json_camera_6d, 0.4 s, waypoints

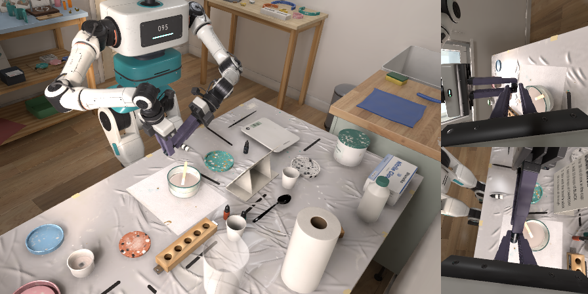R -180 9 1237, 14 60 79, 71 49 -50, 19. L -156 -16 1247, -64 76 -14, 19 33 92, 24. Base. Camera 903, 8 -80 -60
{"right": {"position": [-0.180, 0.009, 1.237], "rotation": [0.689, -0.629, 0.360, 0.712, 0.493, -0.501], "gripper": 0.019}, "left": {"position": [-0.156, -0.016, 1.247], "rotation": [-0.747, -0.563, 0.354, 0.187, 0.333, 0.924], "gripper": 0.024}, "base": [0.000, 0.000, 0.000]}

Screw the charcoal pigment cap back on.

{"right": {"position": [-0.181, 0.009, 1.237], "rotation": [0.689, -0.629, 0.360, 0.712, 0.492, -0.501], "gripper": 0.010}, "left": {"position": [-0.156, -0.016, 1.247], "rotation": [-0.623, -0.621, -0.475, -0.449, -0.214, 0.868], "gripper": 0.024}, "base": [0.000, 0.000, 0.000]}
